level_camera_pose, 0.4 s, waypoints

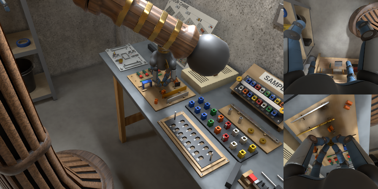R 98 739 929, 0 100 0, -78 0 63, 19, tips 0 -19 179, 19 0 179, 0 20 178, -19 0 179. L -838 511 1305, 0 100 0, 98 0 -21, 195, tips 0 110 179, 110 0 179, 0 -110 179, -110 0 179. Base. Camera 788, 0 66 75, 100 0 0
R525685482500600500422500563019t500500500i500500500m500500500r500500500 L291628576500600500598500479195t500500500i500500500m500500500r500500500 B500500500

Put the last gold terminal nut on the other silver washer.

R524683482500600500422500562004t500506497i491500496m500491495r508499496
